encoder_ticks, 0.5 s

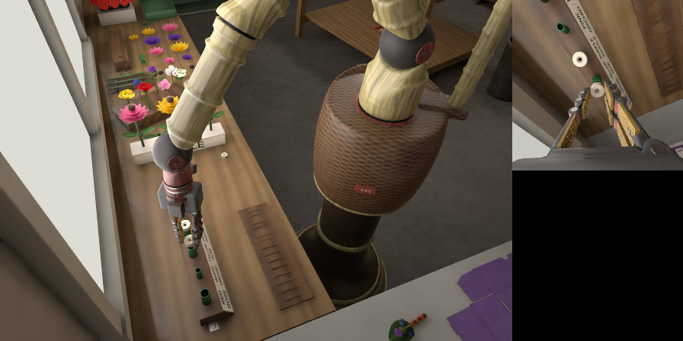R joints 44 33 36 75 10 33 -62, 511 -422 985, 10 3 -99, -18 98 1, 29. Torso joints 419. Base. Camera 936 -107 1772, -65 -21 -73, -30 95 0
2545,2427,2457,2905,2160,2418,1342,29,419,0,0,2048

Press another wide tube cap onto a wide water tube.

2543,2456,2467,2891,2163,2390,1338,21,419,0,0,2048
